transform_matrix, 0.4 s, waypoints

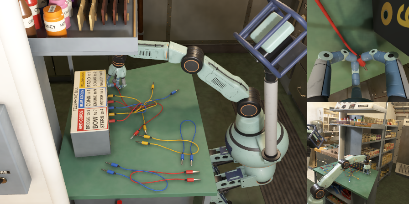R 656 -140 7, 15 -9 -99, 78 -60 17, 7, tips 0 -10 131, 12 10 133, -10 -1 131. Base. Camera 521 1277 1112, -4 -76 -65, -100 3 2
matrix: 0.607 0.781 0.147 0.656 0.795 -0.601 -0.085 -0.140 0.022 0.168 -0.986 0.007; gripper: 0.007; thumb: 0.000 -0.010 0.131; index: 0.012 0.010 0.133; middle: -0.010 -0.001 0.131
base: 0.000 0.000 0.000

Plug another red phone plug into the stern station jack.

matrix: 0.765 0.640 0.071 0.583 0.644 -0.763 -0.064 -0.149 0.013 0.095 -0.995 0.076; gripper: 0.000; thumb: 0.000 -0.003 0.126; index: -0.003 -0.002 0.122; middle: 0.004 -0.002 0.122
